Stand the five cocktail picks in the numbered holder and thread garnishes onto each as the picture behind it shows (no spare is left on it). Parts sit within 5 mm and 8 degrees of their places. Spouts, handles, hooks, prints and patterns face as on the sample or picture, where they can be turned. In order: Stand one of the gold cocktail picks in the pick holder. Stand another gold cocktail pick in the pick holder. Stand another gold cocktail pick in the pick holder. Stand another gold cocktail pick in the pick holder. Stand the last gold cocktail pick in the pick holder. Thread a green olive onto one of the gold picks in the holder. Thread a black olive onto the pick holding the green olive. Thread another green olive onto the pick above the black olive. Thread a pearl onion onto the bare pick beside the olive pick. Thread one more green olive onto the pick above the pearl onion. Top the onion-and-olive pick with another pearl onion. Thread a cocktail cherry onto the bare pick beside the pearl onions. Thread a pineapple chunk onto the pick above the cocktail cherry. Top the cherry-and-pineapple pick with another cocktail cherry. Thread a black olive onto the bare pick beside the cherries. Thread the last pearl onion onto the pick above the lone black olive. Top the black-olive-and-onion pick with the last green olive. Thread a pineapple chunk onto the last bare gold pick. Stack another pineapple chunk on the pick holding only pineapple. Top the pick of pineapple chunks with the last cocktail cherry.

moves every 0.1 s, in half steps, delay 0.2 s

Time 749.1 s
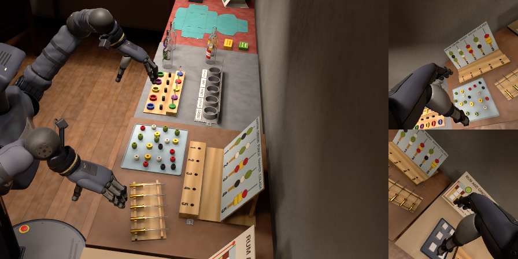C540 R457693415500600500600500507096t515488623i521606624m504606625r487607622l472604602e367676379 L469675527500600500400500492096t515512623i521394624m504394625r487393622l472396602e411661590

hold
R500496500 L500496500
R500488500e500488500 L500488500e500488500
R500476500e500476500 L500476500e500476502
R498464502e500464500 L498466502e500464502
R498456502e500458500 L498456502e500460500
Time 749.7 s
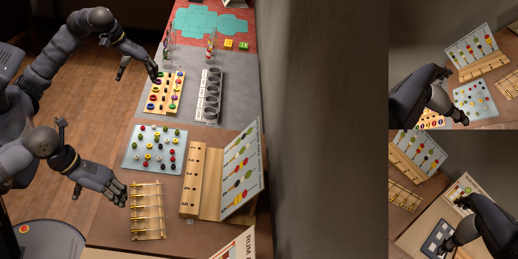C540 R457692415500600500600500508096t515488623i521606624m504606625r487607622l472604602e367675379 L469674526500600500400500492096t515512623i521394624m504394625r487393622l472396602e410660590

R500446500e500452504 L500448500e500454496
R500448500e500452504 L500448500e500454496
R500456500e500456500 L500454500e500456498
R500460500e500458500 L500458500e500458500
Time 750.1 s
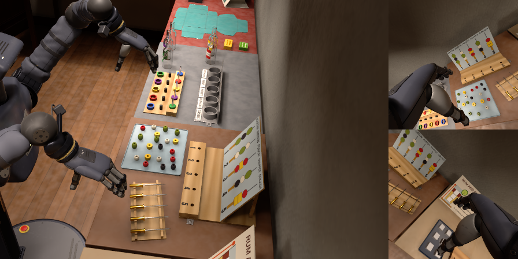C540 R457681415500600500600500507096t515488623i521606624m504606625r487607622l472604602e367666380 L469663527500600500400500492096t515512623i521394624m504394625r487393622l472396602e410652589

R500458500e500458500 L500458500e500458500
R500456500e500458500 L500458500e500458500
R500458500e500460498 L500460500e500458502
R500460500e500458498 L500460500e500458502
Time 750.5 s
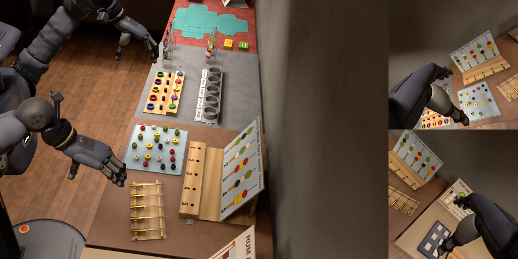C540 R457672415500600500600500508096t515488623i521606624m504606625r487607622l472604602e367657380 L469654527500600500400500492096t515512623i521394624m504394625r487393622l472396602e410642589

R500458500e500458500 L500458500e500456502
R500454500e500456500 L500454500e500456500
R500456500e500456500 L500454502e500456500
R500456500e500456500 L500456502e500456500
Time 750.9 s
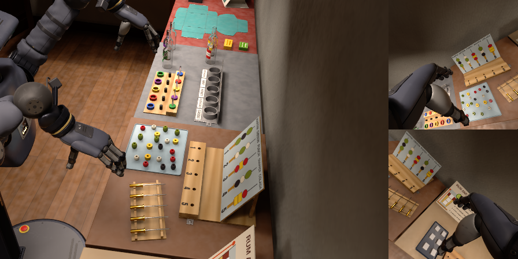C540 R457663415500600500600500508096t515488623i521606624m504606625r487607622l472604602e367648380 L469645526500600500400500492096t515512623i521394624m504394625r487393622l472396602e410633589

R500458500e500458500 L500458500e500458502
R500458500e500458500 L500458500e500458500
R500460500e500460500 L500460500e500458500
R500462500e500460498 L498462500e500460502
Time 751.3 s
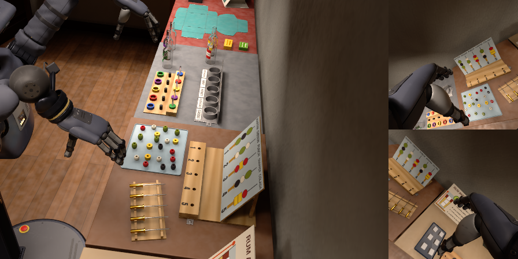C540 R457654415500600500600500507096t515488623i521606624m504606625r487607622l472604602e367639380 L469636527500600500400500492096t515512623i521394624m504394625r487393622l472396602e410624589

R500470502e498464496 L498470500e502462506
R498480502e498476496 L500480500e502474506
Le500488502
R500498500
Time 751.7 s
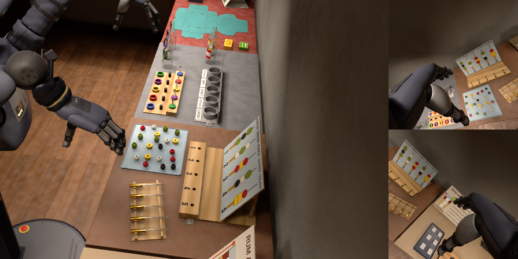C540 R457647415500600500600500507096t515488623i521606624m504606625r487607622l472604602e367630379 L469628526500600500400500492096t515512623i521394624m504394625r487393622l472396602e411615590

hold
hold
hold
B501500502
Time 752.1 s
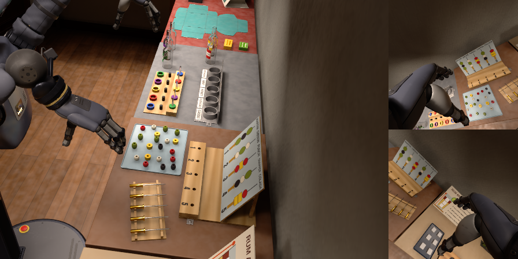C540 R457646415500600500600500507096t515488623i521606624m504606625r487607622l472604602e367629379 L469628526500600500400500492096t515512623i521394624m504394625r487393622l472396602e411614590

B504500512
B510500529
R506500504 L504502506 B516501547
B519501558
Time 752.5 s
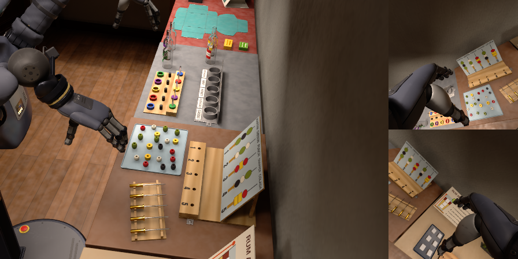C540 R459646417500600500600500510096t515488623i521606624m504606625r487607622l472604602e369629379 L469628529500600500400500490096t515512623i521394624m504394625r487393622l472396602e410614591

B520501561
B519501556
L494496499 B516501546
B510500528
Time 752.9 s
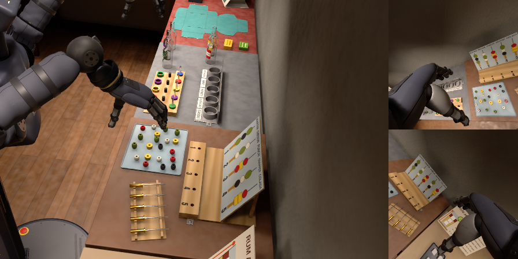C540 R482646440500600500597500526096t515488623i521606624m504606625r487607622l472604602e396629385 L472628551500600500403500474096t515512623i521394624m504394625r487393622l472396602e403614601

L494496492
R494500492
L496498493
hold
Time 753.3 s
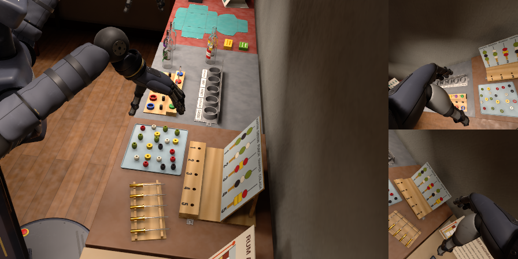C540 R489646450500600500594500533096t515488623i521606624m504606625r487607622l472604602e411629391 L472628560500600500406500467096t515512623i521394624m504394625r487393622l472396602e398614606

hold
hold
hold
hold
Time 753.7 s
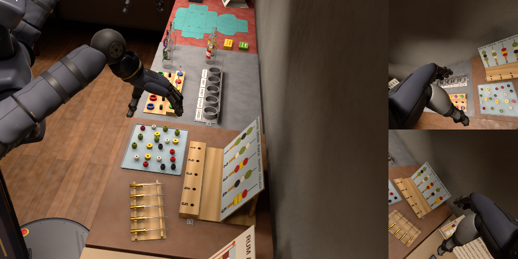C540 R488646448500600500595500533096t515488623i521606624m504606625r487607622l472604602e411629391 L471628559500600500405500467096t515512623i521394624m504394625r487393622l472396602e399614606

hold
hold
Ri498500500m500487500r500495501
Ri496500500m500461491r500472499l501485506
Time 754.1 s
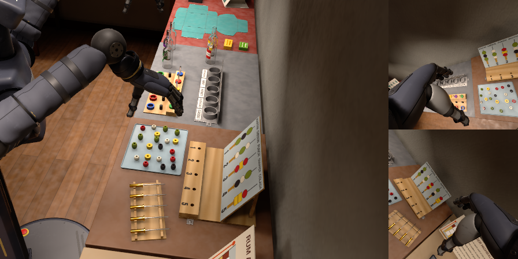C540 R488646448500600500595500533096t515488623i521606624m504606625r487607622l472604602e411629391 L471628559500600500406500467096t515512623i521394624m504394625r487393622l472396602e399614606

Ri495500500m501443468r501440477l505454502
Rm502453453r502441452l507437478
Ri498500500m502476459r504465447l506452454
Rr502491467
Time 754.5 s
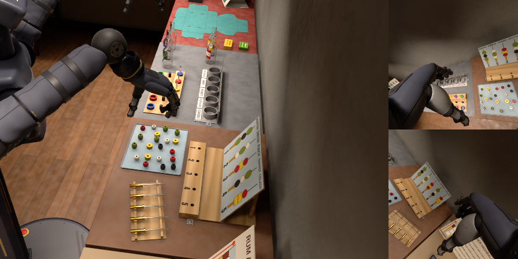C540 R488646449500600500595500533078t515488623i517605624m505557606r485560612l473573609e411629391 L471628559500600500406500467096t515512623i521394624m504394625r487393622l472396602e399614606

hold
Rr500501497l500501493
R500500500r500500498l500501497
R501506496502500501500l500501497
